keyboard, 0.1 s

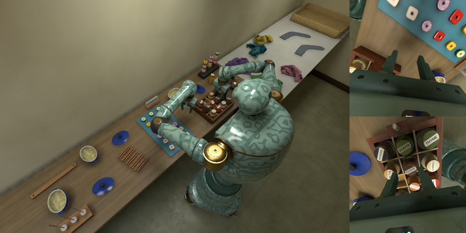R 338 976 892, -1 100 1, 68 1 -74, 48. L 101 962 739, 0 100 0, -89 0 45, 48. Base. Camera 1958, 2 82 58, 100 -2 0

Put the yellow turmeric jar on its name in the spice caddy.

R> a1 r5 w19 e4
